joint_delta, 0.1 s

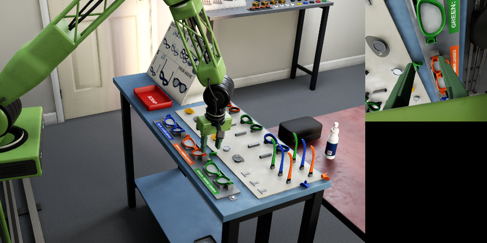R joints 13 43 116 19 26 50, 751 -119 905, -3 15 -99, -98 -18 0, 47. Torso joints 699. Base. Camera 342 -1297 1705, 22 85 -49, 97 -25 1

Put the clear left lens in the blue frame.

R457496499482490559500 B500500500
